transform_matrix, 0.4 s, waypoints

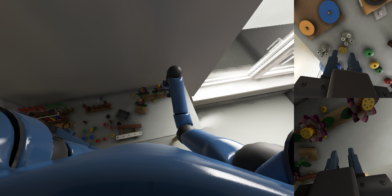R 515 -119 168, 2 1 -100, 1 -100 -1, 26. L 194 495 50, 0 0 -100, 89 -45 0, 27. Base. Head 3 62. Camera 94 3 869, 47 2 -88, 5 -100 0
right matrix: 1.000 0.014 0.021 0.515 0.014 -1.000 0.007 -0.119 0.022 -0.007 -1.000 0.168; gripper: 0.026
left matrix: 0.452 0.892 -0.001 0.194 0.892 -0.452 -0.001 0.495 -0.001 -0.001 -1.000 0.050; gripper: 0.027
base: 0.000 0.000 0.000
head: 0.050 1.077

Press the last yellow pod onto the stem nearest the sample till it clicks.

right matrix: 1.000 0.013 -0.003 0.462 0.013 -1.000 0.005 -0.166 -0.003 -0.005 -1.000 0.129
left matrix: 0.447 0.895 -0.001 0.194 0.895 -0.447 -0.001 0.496 -0.002 -0.001 -1.000 0.049
head: 0.048 1.077
